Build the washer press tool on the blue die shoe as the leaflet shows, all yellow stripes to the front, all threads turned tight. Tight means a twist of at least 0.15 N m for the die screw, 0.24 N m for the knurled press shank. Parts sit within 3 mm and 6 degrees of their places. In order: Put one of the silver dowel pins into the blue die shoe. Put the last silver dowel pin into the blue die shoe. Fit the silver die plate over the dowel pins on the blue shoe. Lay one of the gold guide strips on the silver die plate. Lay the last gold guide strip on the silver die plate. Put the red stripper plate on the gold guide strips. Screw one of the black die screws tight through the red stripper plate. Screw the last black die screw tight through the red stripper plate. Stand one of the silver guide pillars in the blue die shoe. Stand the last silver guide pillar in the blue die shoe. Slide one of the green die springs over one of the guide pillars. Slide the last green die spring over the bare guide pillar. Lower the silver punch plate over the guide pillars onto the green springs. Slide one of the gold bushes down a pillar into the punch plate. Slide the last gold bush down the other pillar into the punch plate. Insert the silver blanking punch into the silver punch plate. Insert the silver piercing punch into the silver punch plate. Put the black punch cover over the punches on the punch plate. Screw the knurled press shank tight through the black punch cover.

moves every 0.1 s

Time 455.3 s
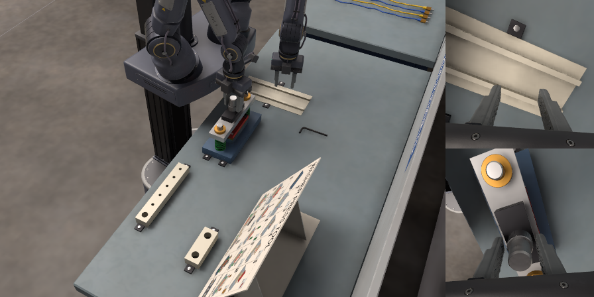C547 R506763533500600500581500442042e473634544 L555782583499600500598501482048e563652613

R499500501500445500500
R499499501500444500500
R499499501500445500500
R499500501500445500500
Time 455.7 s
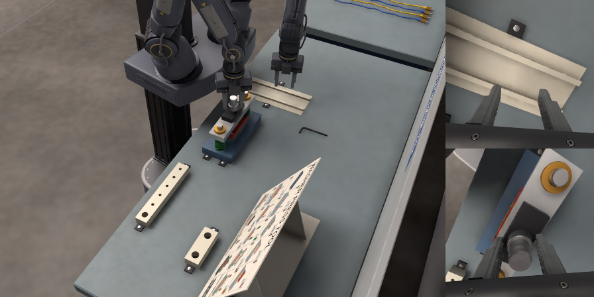C547 R506763533500600500599500510042e469635537 L555782583499600500598501482048e563652613

R500500500500445500500
R499499500500446500500
R499499501500445500500
R499500501500445500500
